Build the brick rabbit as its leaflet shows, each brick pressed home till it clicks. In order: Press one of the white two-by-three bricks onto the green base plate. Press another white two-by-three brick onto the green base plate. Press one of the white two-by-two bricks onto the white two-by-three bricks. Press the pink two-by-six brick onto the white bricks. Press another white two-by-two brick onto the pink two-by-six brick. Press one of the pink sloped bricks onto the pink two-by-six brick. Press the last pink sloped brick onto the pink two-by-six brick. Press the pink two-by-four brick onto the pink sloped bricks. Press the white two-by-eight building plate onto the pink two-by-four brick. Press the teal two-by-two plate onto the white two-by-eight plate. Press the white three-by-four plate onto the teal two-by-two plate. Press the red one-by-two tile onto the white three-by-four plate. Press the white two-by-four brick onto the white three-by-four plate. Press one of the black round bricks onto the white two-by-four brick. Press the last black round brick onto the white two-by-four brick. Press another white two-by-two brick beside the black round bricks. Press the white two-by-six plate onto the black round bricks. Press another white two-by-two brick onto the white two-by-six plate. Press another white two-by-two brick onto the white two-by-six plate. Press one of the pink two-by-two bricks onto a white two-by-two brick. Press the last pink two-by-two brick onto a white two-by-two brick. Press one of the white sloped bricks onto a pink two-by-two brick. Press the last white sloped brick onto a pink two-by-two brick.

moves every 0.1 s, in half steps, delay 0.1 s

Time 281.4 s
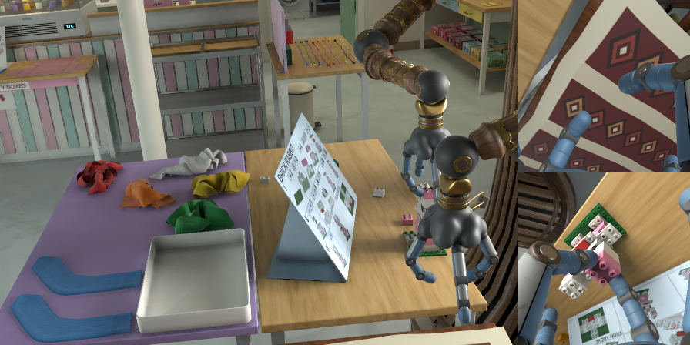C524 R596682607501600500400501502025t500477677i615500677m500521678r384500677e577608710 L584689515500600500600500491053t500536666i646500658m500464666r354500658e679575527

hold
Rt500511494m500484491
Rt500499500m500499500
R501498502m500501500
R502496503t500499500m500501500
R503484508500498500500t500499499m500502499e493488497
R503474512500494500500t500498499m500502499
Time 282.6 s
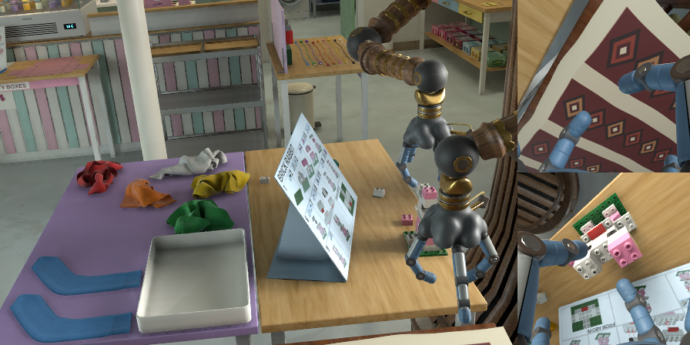C524 R598678616501600500402501482059t500460678i632500668m500539679r365500666e573607717 L584689515500600500600500491053t500536666i646500658m500464666r354500658e679575527

R497526554502464499500i510500492r493500494
R495530551502464499500i505500495r496500497
R491530549500464500500
R487532546500464500500i503500497e489496534
R483536544501464502500i503500497e488492529
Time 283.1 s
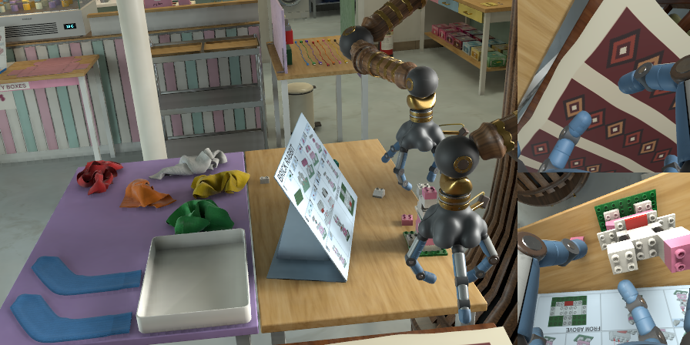C524 R596686630501600499414500449061t500460679i641500662m500540679r354500658e569608730 L584689515500600500600500491053t500536666i646500658m500464666r354500658e679575527

R480540539500464500500i503500497e490496525
R479542538502466499500e493498526
R479544533500466500500i503500498e494498520
R482544531500464500500
R487544528500464500500i505500496
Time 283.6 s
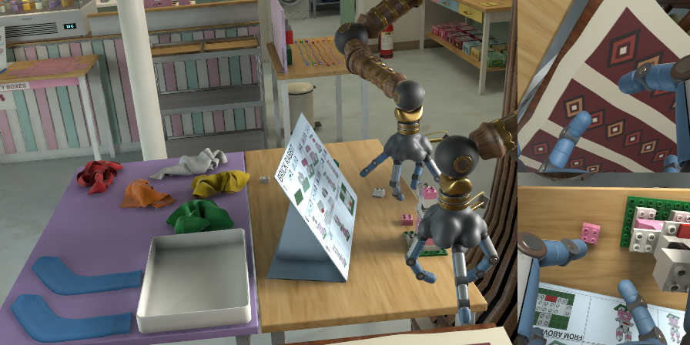C524 R590699640501600500437500422061t500460679i640500663m500540679r354500658e566607740 L584689515500600500600500491053t500536666i646500658m500464666r354500658e679575527

R494540523500464500500i505500495
R505536518500466500500
R513532513498468501500i503500497
R520528509498472501500i503500497e502500489
R520526506500478500500i503500497e503498486
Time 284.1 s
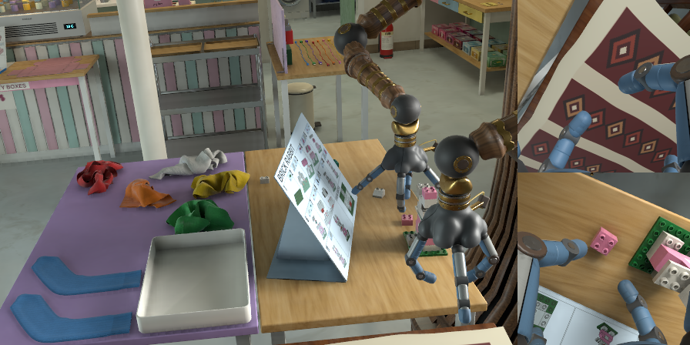C524 R590709645501600500466500406061t500460679i642500661m500540679r354500658e566608742 L584689515500600500600500491053t500536666i646500658m500464666r354500658e679575527

R515522505500488500500i503500497
R509518503500494500500i503500497
R505510504i503500497
Ri506500495
hold
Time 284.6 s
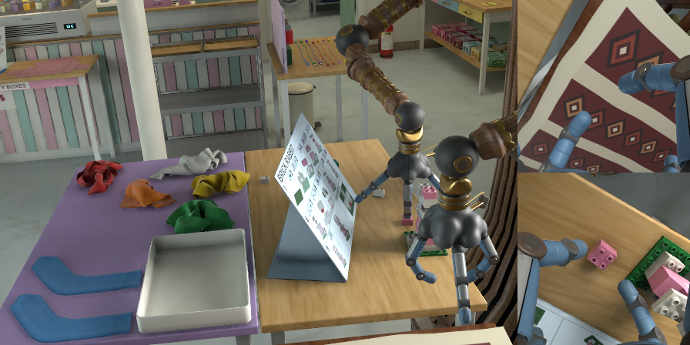C524 R592714646501600500475500403061t500460679i639500664m500540679r354500658e567609741 L584689515500600500600500491053t500536666i646500658m500464666r354500658e679575527

Ri508500493
R501500502t500503500i503500497m500497500
R499512503499500503500t500505500m500495500
R499524503t500505500
R499530503t500505500m500495500
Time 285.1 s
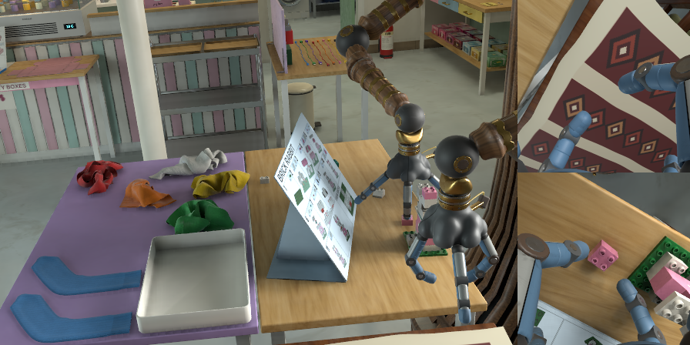C524 R592716646500600500475500403054t500463679i646500658m500537679r354500658e567609741 L584689515500600500600500491053t500536666i646500658m500464666r354500658e679575527

R499530503t500505500m500495500
R502524503t500505500m500495500
R502516503t500505500m500495500
Rt500505500m500495500
R501500502t500505500m500495500
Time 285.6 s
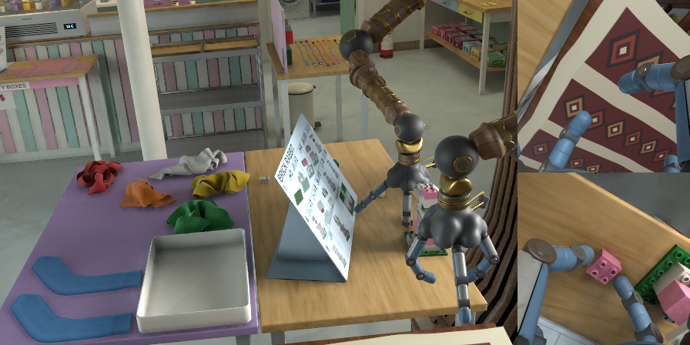C524 R592723646500600500475500403040t500471679i646500658m500530679r354500658e570613740 L584689515500600500600500491053t500536666i646500658m500464666r354500658e679575527

Rt500505500m500495500
Rt500505500m500495500
Rt500505500m500495500
Rt500501499m500498499
Rt500505497i497500502m500492496r502500502
R501496502t500510494i492500506m500485492r506500505
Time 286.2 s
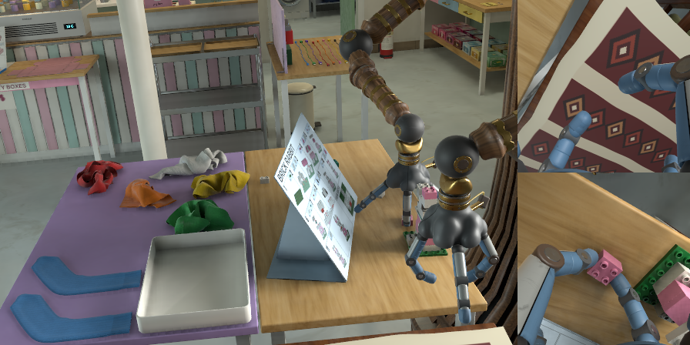C524 R592723646500600500475500403029t500477680i646500658m500525680r354500658e570613740 L584689515500600500600500491053t500536666i646500658m500464666r354500658e679575527

R501480504t500513493i492500506m500482490r507500506e492488498
R499462506500506500500t500512494i492500506r508500506e486482504
R495452510500516500500i492500506r508500506e487484513
R493448512500526500500i492500505r508500506e490490518
R494450509500534500500i492500505r508500505e495494518
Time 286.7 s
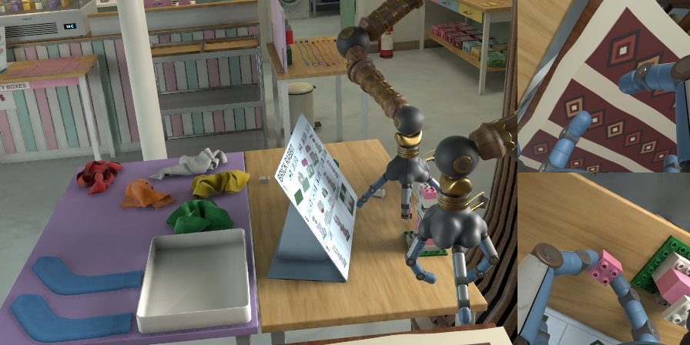C524 R591716647499600500469500405026t500478678i635500666m500523678r364500665e567610742 L584689515500600500600500491053t500536666i646500658m500464666r354500658e679575527

R497456507500538500500i492500505r508500505e499500513
R504456499500538500500i493500504r508500505e501502504
R511452495500538500500i493500504r508500505e502502499
R514448488500538500500i493500504r507500504e503502491
R520446482502536499500e504502481
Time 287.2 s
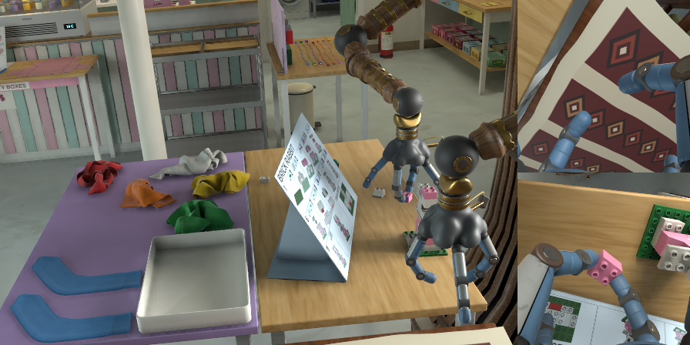C524 R591704647499600500441499419026t500478678i624500672m500523678r374500672e567610747 L584689515500600500600500491053t500536666i646500658m500464666r354500658e679575527

R525444476502536499500i494500503e506504472
R527442473500538500500e505502468
R528444470500538500500r502500501
R524446468500536500500
R521452467500536500500
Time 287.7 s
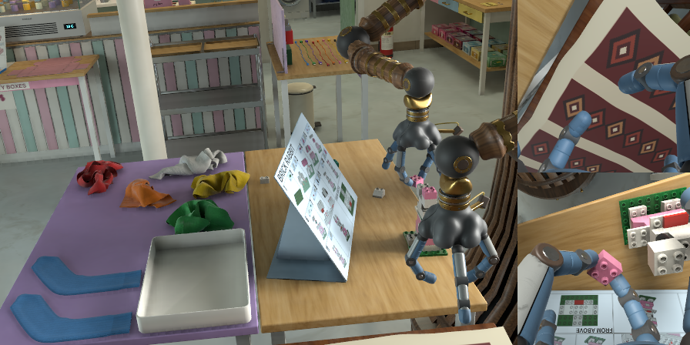C524 R597687640500600500414500449026t500478678i616500677m500523678r380500676e568611740 L584689515500600500600500491053t500536666i646500658m500464666r354500658e679575527

R518456465500538500500
R510462465500538500500e509496458
R504470466498536501500e507494460
R497478466498534501500e509498466
R492486469500534500500e511502469
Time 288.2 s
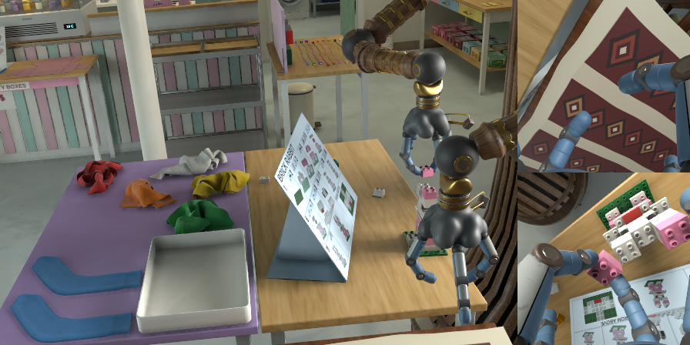C524 R600676630500600500401500483026t500478678i616500677m500523678r381500676e571611730 L584689515500600500600500491053t500536666i646500658m500464666r354500658e679575527

R489498476500528500500e511504473
R492510481498520501500e510506482
R495516489498514501500e508506490
R498518497
hold
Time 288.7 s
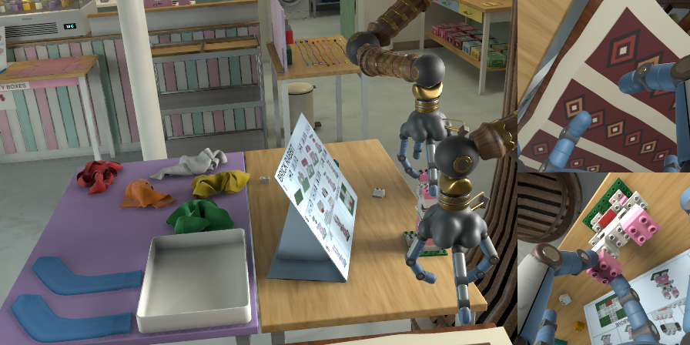C524 R598676623500600500400500506026t500478678i616500677m500523678r381500676e573612724 L584689515500600500600500491053t500536666i646500658m500464666r354500658e679575527

R501502502498500501500
hold
hold
R504504502t500515492i501500500m500480489
R505508504499498498500t500522487m500470481r500500499
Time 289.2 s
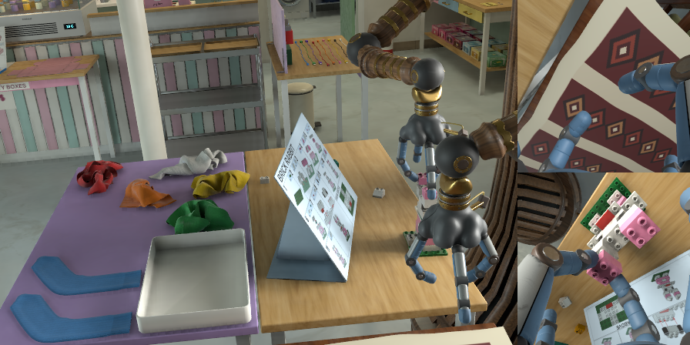C524 R597679623500600500400500508026t500478678i616500677m500523678r381500676e574613724 L584689515500600500600500491053t500536666i646500658m500464666r354500658e679575527

R502508503t500523486m500468480
R499506503500500500500i499500500m500468479r501500500
R502504503r502500501
R506502501
R504500502
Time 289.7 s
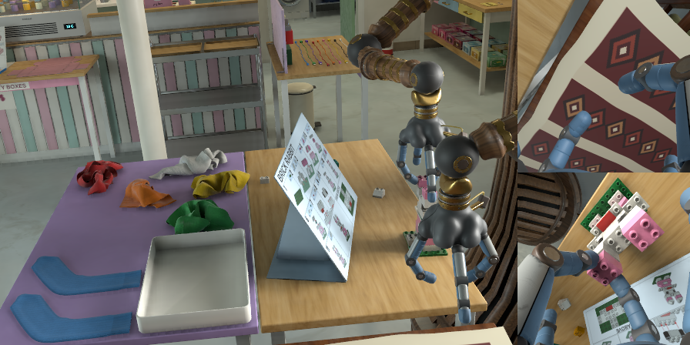C524 R597681623501600500400501507025t500479678i616500677m500523678r383500676e574614725 L584689515500600500600500491053t500536666i646500658m500464666r354500658e679575527

R503500505
hold
R501500502
R501504502
R501508502
